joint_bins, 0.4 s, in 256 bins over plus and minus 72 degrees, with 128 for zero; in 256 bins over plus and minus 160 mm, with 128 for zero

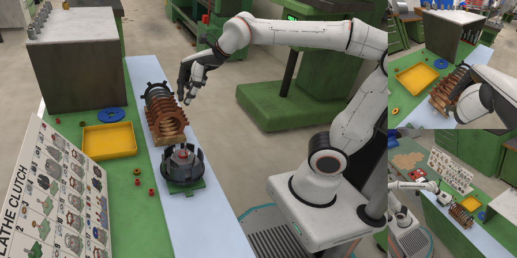R joints 38 -17 112 -20 56 32, 476 -282 1035, 34 20 -92, 28 -95 -10, 3, tips 21 49 177, 22 84 178, 9 62 106, -14 57 93, -30 55 84. Torso joints 338. Base. Camera 710 506 1498, -27 -77 -59, -95 30 4

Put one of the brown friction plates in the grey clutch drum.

147 140 125 142 109 131 5 128 128 128 128 128 128 128 128 128 128 128 128 128 128 128 128 128 128 128
